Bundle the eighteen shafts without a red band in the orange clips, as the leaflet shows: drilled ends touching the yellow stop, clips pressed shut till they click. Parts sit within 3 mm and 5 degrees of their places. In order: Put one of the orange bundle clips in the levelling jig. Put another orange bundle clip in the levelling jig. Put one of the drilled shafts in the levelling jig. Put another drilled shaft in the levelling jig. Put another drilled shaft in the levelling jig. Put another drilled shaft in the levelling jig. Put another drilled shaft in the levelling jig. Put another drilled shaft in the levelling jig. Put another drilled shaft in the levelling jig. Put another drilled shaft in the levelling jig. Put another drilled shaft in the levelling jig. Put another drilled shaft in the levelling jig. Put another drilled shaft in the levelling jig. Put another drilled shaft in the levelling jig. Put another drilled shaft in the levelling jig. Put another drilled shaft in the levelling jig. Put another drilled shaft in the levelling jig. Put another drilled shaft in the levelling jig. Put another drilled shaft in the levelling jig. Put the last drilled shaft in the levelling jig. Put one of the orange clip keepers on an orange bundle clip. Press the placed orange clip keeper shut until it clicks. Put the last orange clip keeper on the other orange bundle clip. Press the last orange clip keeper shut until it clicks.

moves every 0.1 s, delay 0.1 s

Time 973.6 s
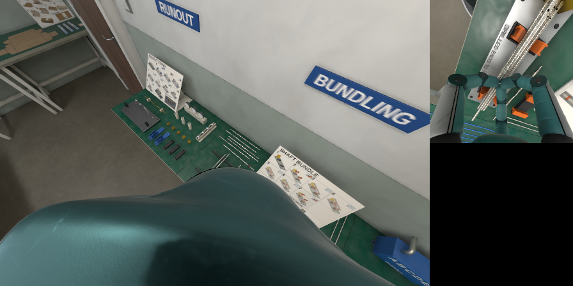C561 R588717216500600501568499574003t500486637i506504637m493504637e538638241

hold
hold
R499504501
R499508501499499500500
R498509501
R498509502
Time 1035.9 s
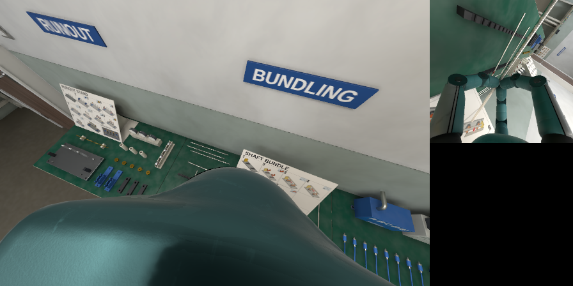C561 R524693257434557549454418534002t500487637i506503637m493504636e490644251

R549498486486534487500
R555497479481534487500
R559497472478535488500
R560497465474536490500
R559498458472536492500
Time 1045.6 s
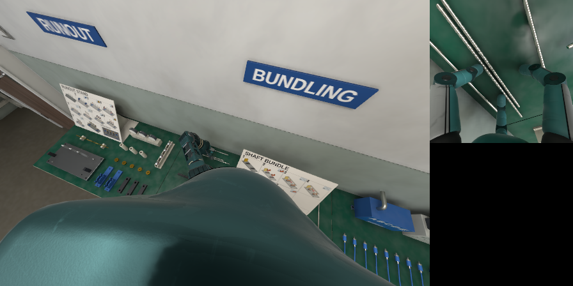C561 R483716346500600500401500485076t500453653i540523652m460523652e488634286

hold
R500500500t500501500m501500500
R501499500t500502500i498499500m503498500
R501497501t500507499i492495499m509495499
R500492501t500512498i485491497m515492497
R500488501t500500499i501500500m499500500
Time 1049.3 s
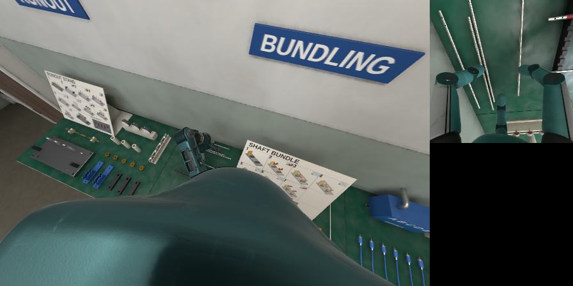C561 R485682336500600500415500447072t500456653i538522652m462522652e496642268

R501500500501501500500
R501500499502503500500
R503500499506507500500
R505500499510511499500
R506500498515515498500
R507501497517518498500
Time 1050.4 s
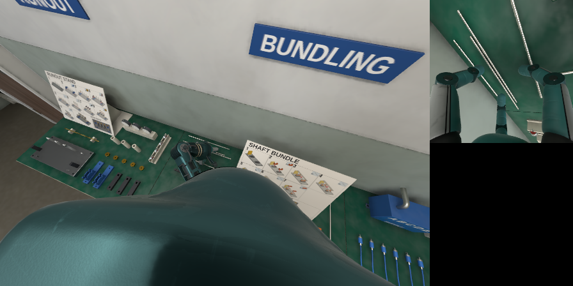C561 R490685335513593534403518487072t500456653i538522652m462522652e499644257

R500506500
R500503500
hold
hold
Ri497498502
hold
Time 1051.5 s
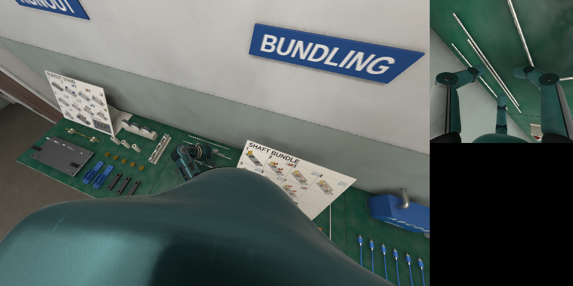C561 R490687335514593535402519488064t500456653i529516652m462522652e499644257

Ri492495497
Ri492496497
Ri493496498
Ri494496498
Ri494497498
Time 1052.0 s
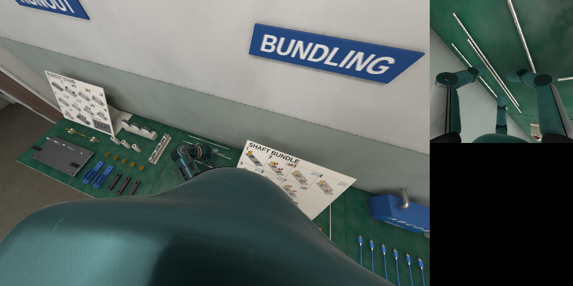C561 R490687335514593535402519488056t500456653i517510648m462522652e499644257

R500501500i494497498
R500502500i494497498
R501504501i494497498
R501506502i495497498
R501506503i495497498
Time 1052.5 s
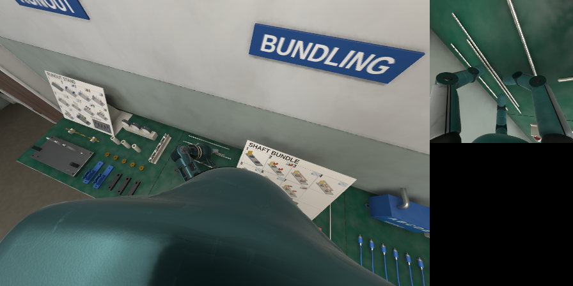C561 R491688336514593535403519488049t500456653i509505645m462522652e499644257

R501506503i495497498
R501507503i495497497
R502508503i495497497
R502507503i495497497
R501507502i495497498
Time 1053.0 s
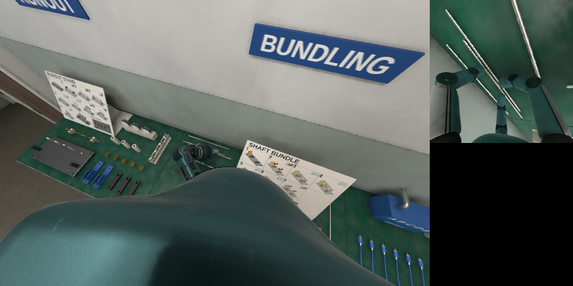C561 R491692337514593535402519488044t500456653i502501641m462522652e499644258

R500506502i495497498
R501506502i495497498
R501504502i495497497
R500503501i495497496
R500502501
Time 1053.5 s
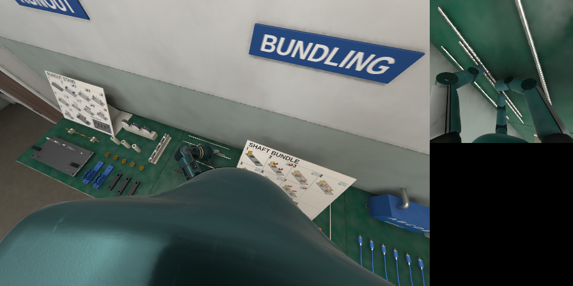C561 R492695338514593535402519488046t500456653i495497638m462522652e498644258

R500502499
R499502498
R498502494
R496501490
R495501487
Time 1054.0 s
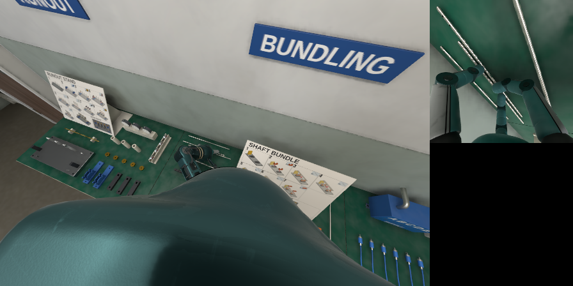C561 R491695337514593535403519488049t500455653i492495635m462522652e499644257

R495501486
R496501487
R497501488
R497501492
R498501496
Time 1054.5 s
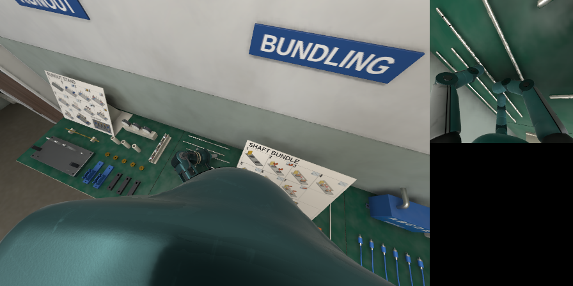C561 R489695331514593535403519488049t500455653i492495635m462522652e500645253

R499500499
R500498500
R501493500
R501489500
R500492500
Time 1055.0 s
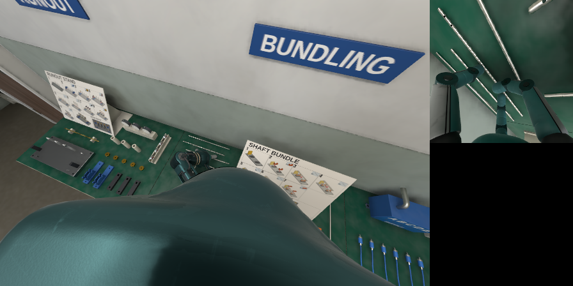C561 R489693330514593535402519488049t500456653i492495635m462522652e500645253

hold
hold
hold
R500497500t500505493i523513503m505497493
R500494500t500509488i530517501m510494485
R501495501500501502500t500511485m510494486
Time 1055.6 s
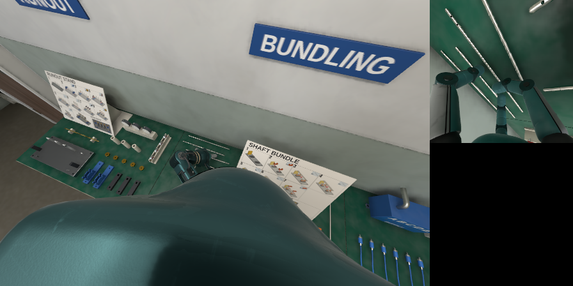C561 R488691330514593535402519488039t500459649i501500637m465520649e500645253

R502497503499504504500t500511490m509495491
R505499508498511509500t500508495m503498497
R507499513497519516500t500505498m502499499
R510500517498527522500t500499501i500500499m502499499
R512501519501533526500t500499500i496498498m507496497
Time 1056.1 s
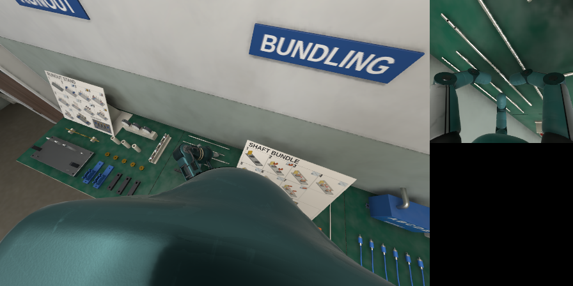C561 R491690334503595530400500509038t500473637i522513637m475515637e499644260

R513501519505537527500t500502499i501500500m502499499
R511500518509540526500i499499500m501499499
R508500516511542521500t500506498i497498499m503498499
R504500515511544516500t500501500i501501501m500500501
R501499514510545512500
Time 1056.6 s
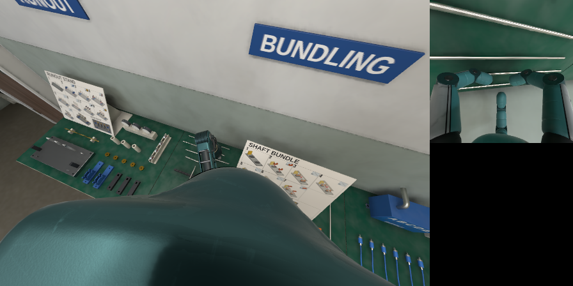C561 R495690344489587549441455567030t500476636i519511635m479512635e501643264

R498498514508545508500
R495499512506545506500
R494499510504545505500
R493500506501545505500
R491500503498545506500
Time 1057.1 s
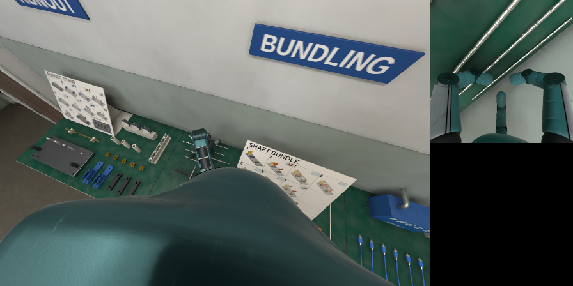C561 R494689351525580554514442580034t500475636i522512637m478512636e498641272

R491501497494544509500
R493501490491542513500
R496500482489540519500
R498499475489537524500
R500500472491532526500
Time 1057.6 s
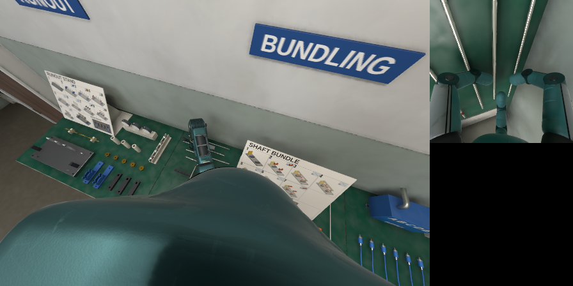C562 R491690345532593515580465549034t500474636i522512637m478512636e499639279

R501503474493527526500
R500506481496518520500
R500508489498510512500
R500508495499504505500
R500506498
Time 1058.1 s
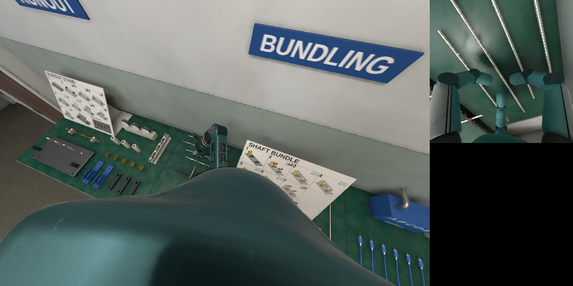C561 R489693334500600500598500518034t500474636i522512637m478512636e505642272

R500503500500500500500
R500501500
hold
hold
R499504500t500505500i496497500m504498500
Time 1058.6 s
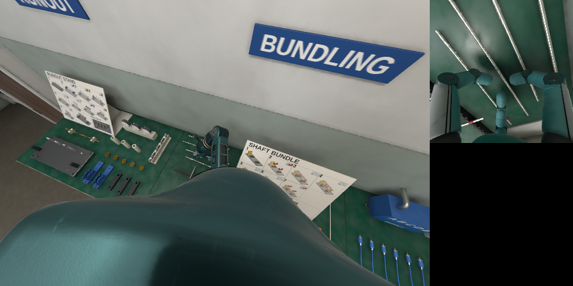C561 R489694334500600500598500517034t500474636i522512637m478512636e505642271

R499508501
R500508501i495497500m504498500
R500506501t500503500i495497500m504498500
R500504500t500503500i495497500m504498500
R500503500t500503500i495497500m504498500
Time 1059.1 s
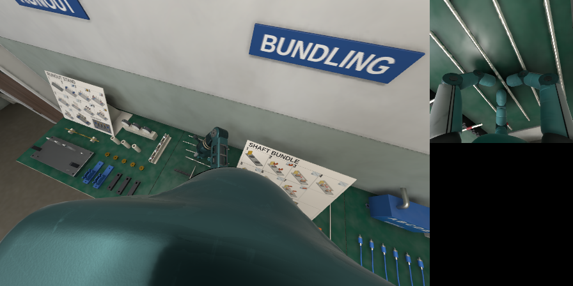C561 R489697334500600500598500518021t500481636i515509637m484509636e505642271

Rt500504500i495497500m504498500
Rt500504500i495497500m504498500
Rt500504500i495497500m504498500
Rt500504500i495497499m504498500
Rt500504500i500500499m505497499
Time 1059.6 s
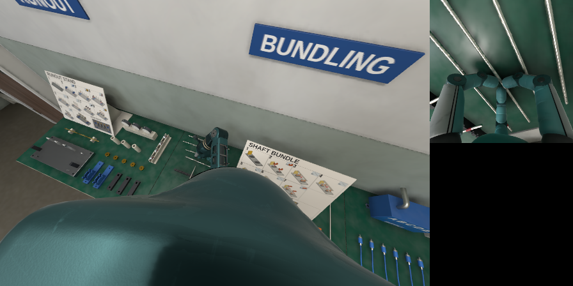C561 R489698334500600500598500518010t500486637i509505637m488507637e505642271

Rt500505500m505497499
Rt500506499m506497499
Rt500505499m505497499
R500500500t500506499m505497499
R500498500t500502498i497498498m503498497
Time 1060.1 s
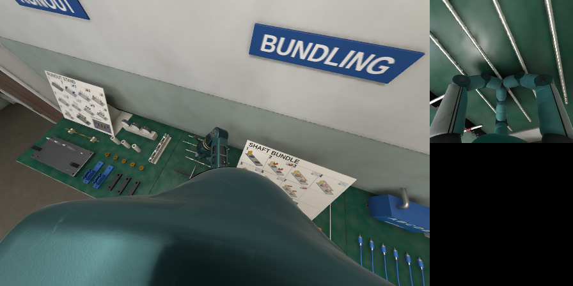C561 R489698334500600500598500518004t500492637i512507637m493504638e505642271

R500496500t500503497i494497496m505497495
R500493500
R499489500t500504497i492496496m506496495
R495480499501501499500t500505497m507496495
R489471499502502499500t500505496i491495495m508496494
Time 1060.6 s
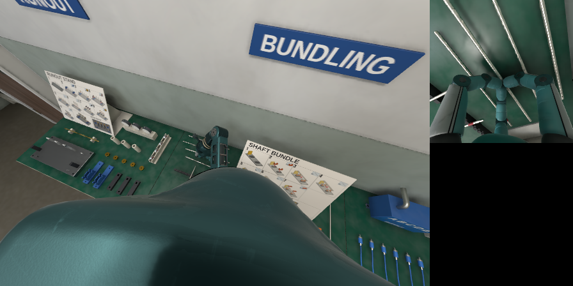C561 R488692334500600501599500517003t500492637i511507637m493504637e505642271

R477461496504503499500t500506496i490494494
R467453493506505498500t500506495i490494493m509495492
R463446489510509495500t500507495i489494493m510494492
R466443487515512492500t500507494i488493492
R480446487519514490500t500508494m511494491
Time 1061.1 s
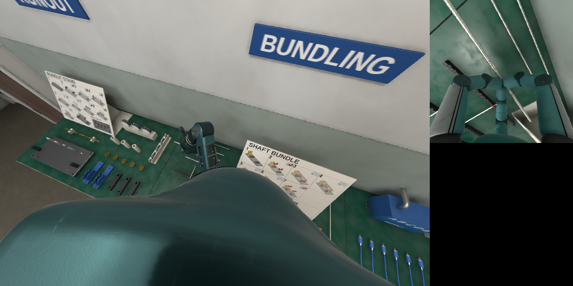C561 R473666330510598517599490503003t500492637i511507637m493504637e499643267

R495450489520516488500i487493491m511493490
R510456492521518485500
R522461495522520482500
R535465495520522480500
R545466495518524478500
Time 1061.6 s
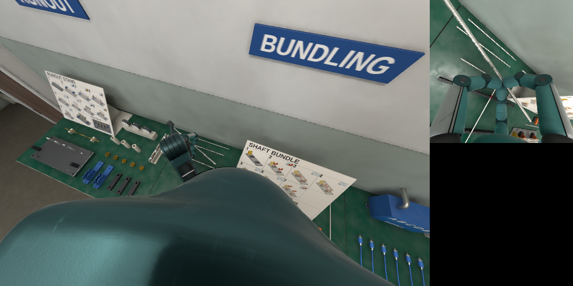C561 R481642327547578542587469462003t500492637i511506637m493504637e494643262

R554468492516526477500
R561471489513528476500
R565474484509529477500
R567477478506530478500
R568481471503532480500
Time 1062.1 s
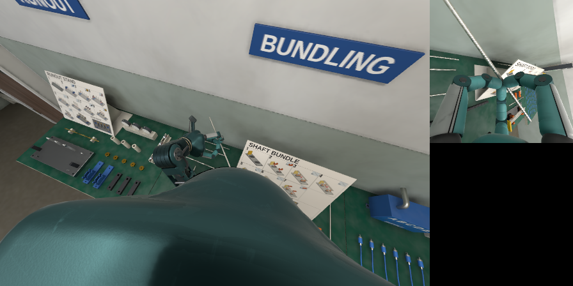C561 R514626318588543519539455420003t500492637i511506637m493504637e496644259

R567486464501533483500
R562491457499533487500
R558496451498534491500
R551502445498535495500
R545508440498535498500
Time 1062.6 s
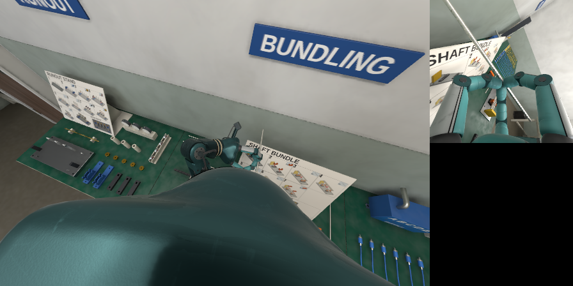C561 R546622292589524461476452416003t500492637i511506637m493504637e503645253

R538514437500535501500
R532519435502535503500
R524524436505534505500
R519529437508533506500
R514533440511532507500
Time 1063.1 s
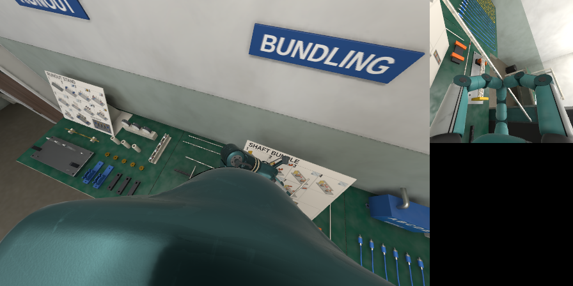C561 R560633256546534418432454443003t500492637i511506637m493504637e503645244

R510536443514530507500
R508537448517527505500
R507537452519524504500
R508535458521521502500
R511532463524519500500
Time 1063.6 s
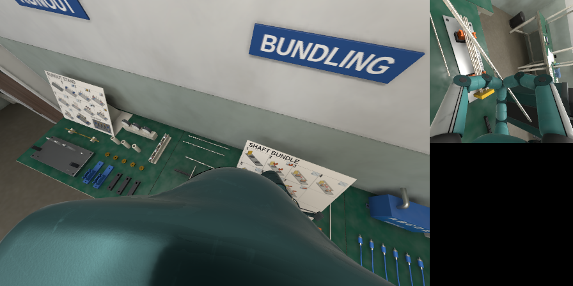C561 R563652229501563422413462468003t500492637i511506637m493504637e498645244

R514529468526517498500
R517528471528515497500
R520528475531512495500
R523527478532511492500
R523527482531510490500
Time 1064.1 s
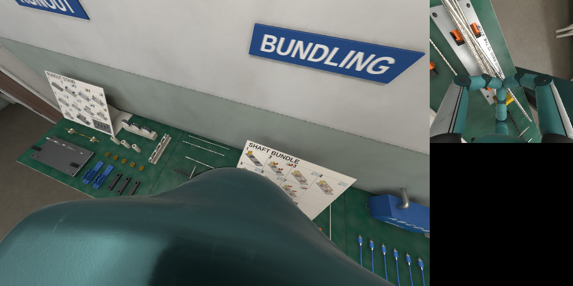C561 R572668216490594467404483478003t500492637i511506637m493504637e506645247

R522526486528508490500
R516524491520505493500
R509521495512503495500
R504516499
R501510500501500499500
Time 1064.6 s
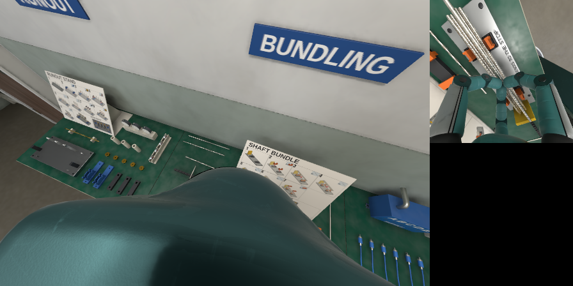C561 R580680213500600500401500485003t500492637i511506637m493504637e510645244

R500505500t500506495i490494494m508495493
hold
hold
hold
R501500505
R503500509501500500500
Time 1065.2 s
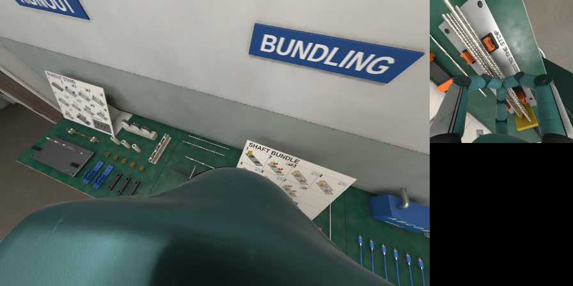C561 R580682213500600499401500484003t500492637i511506637m493504638e510645244

R502500509
R501500506
R499503503
R498506501
R497507501
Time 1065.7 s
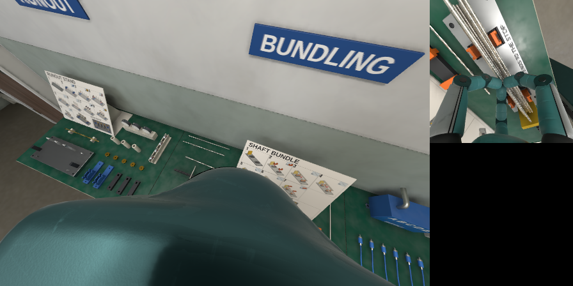C561 R581683216500600500401500484003t500492637i511506637m493504638e509645245

R497506501
R497504501
R497503501
R496501502
R495500502
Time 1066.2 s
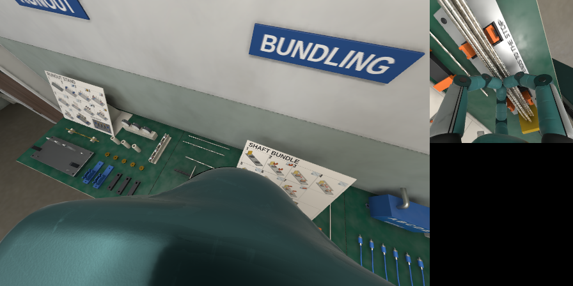C561 R579685217500600500401500485003t500492637i511506637m493504637e507645246

Rt500507495i489494493m509495492
Rt500508494i488493492m510494491
Ri487493491m511493490
hold
R496501502
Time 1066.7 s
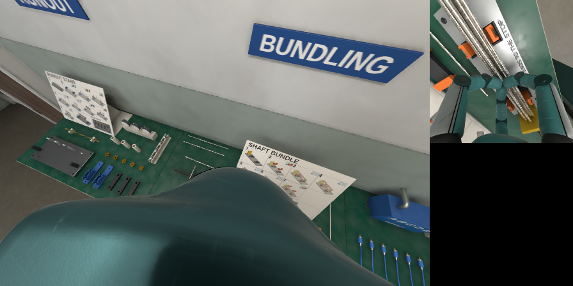C561 R579685217501600500401501484003t500492637i511506637m493504638e506645246

R497501502t500504496i492495494m506496493
R498500501t500495498i499500497m497502497
R498498501t500490499i505503499m491505499
R498495501t500488500i506503500m490506500
R503492499500501501500t500492501i506504501m491505500
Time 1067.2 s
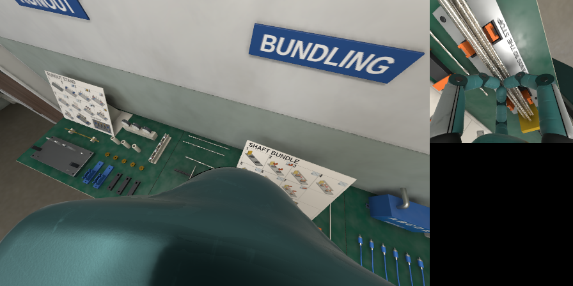C561 R579684217500600500401500484016t500483636i514508636m487508636e507645246

R509492496499502503500t500497501i503502501m496502501
R518493491499503508500i501500500m499501500
R528494487499504512500
R536496483498505514500
R540499481498506516500
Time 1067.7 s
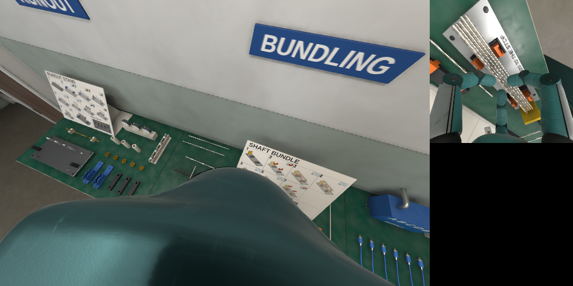C561 R590681212484599499402484491023t500480637i517510636m483510636e525642238

R540499480499506516500
R538499481499505515500
R532501484499505513500
R525503487499504510500
R516504491499502506500
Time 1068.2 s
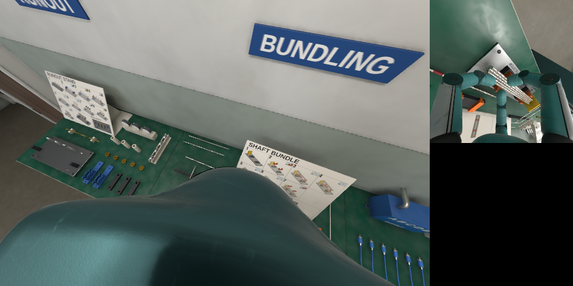C561 R607681202458591500409458501023t500480637i517510636m483510636e555625227

R509503495500501503500
R504503498500501501500
R501502499
hold
hold
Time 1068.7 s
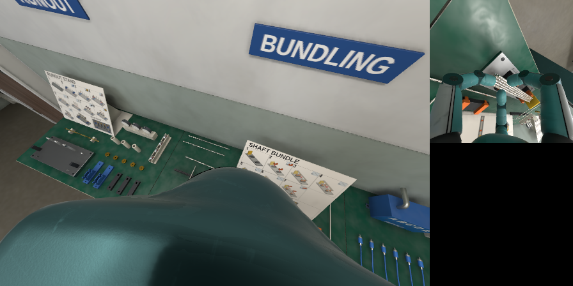C561 R610682201455589501411455502023t500480637i517510636m483510636e559621225

R499506500
R497511499
R498510499
R499507500
R500504500500499500500
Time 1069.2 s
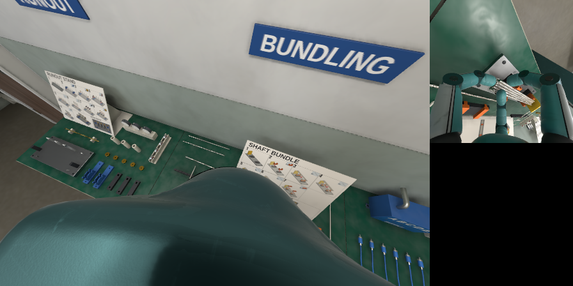C561 R609686200455589501411455502023t500480637i517510636m483510636e559621225

hold
R498501501500500500500
R496501502
R494500502
R495500502
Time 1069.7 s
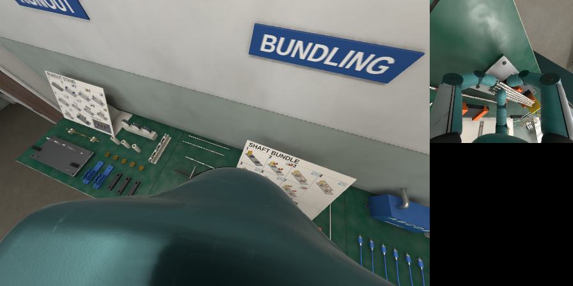C561 R608687201455589501411455501023t500480637i517510636m483510636e557623226

R495500502
R495500502
Rt500501499
hold
hold
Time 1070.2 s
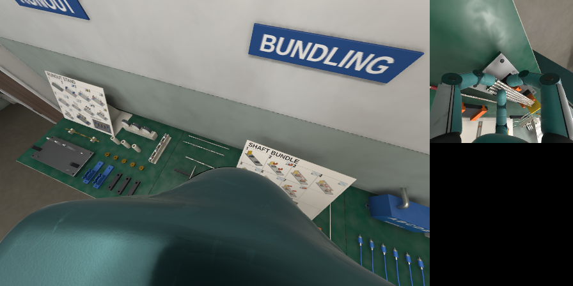C561 R606687201455589501411455502024t500479637i517510636m483510636e555624227

R502499500t500497498i505503500m495503500
R505497498t500496498
R506492498t500495499
R505490498t500498500
R503492499500498500500t500500501
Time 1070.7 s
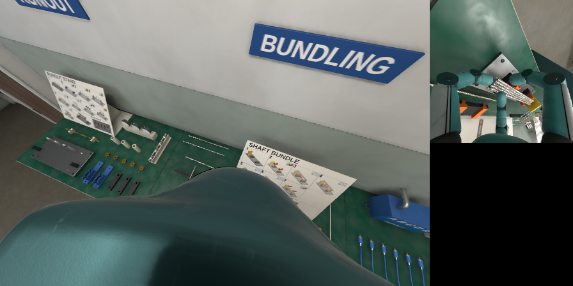C561 R609684201455589501411455502034t500474636i522513636m479512636e558622225

R502497501500494499500
R502499504500486498500
R503500505500476498500
R504500507501466497500
R506500509502458496500
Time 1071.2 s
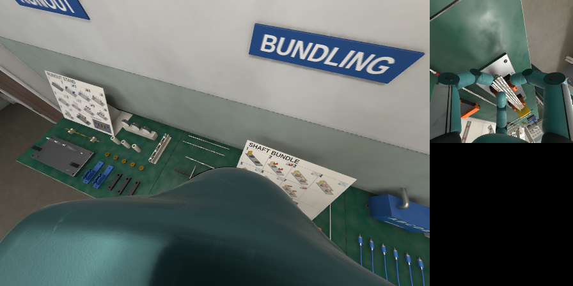C561 R611683202460591486414458470034t500475636i522513636m478513636e556624228

R508500509503454497500
R509500508503453497500
R512500508503453497500
R513501509503452498500
R515502509503452500500
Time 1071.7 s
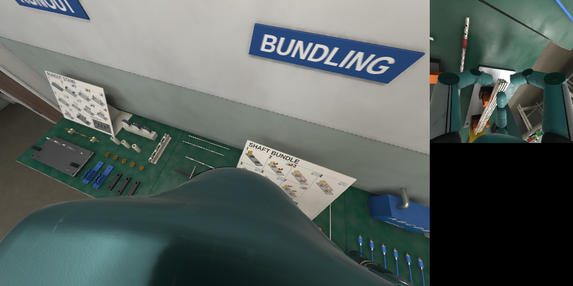C561 R617684206488593467467465412034t500475636i522513636m478513636e555626231

R516502509504452500500
R517501511504452500500
R516501512503452501500
R516501513503452502500
R515501515504452502500
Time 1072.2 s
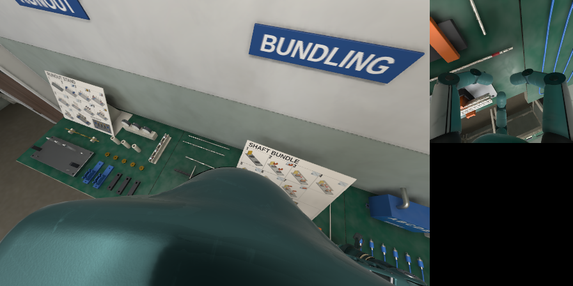C561 R626685212515595474550470419034t500475636i522513636m478513636e563619231

R513501517503451503500
R511501518502451503500
R510500519502452503500
R508499520501452504500
R506499521500451504500
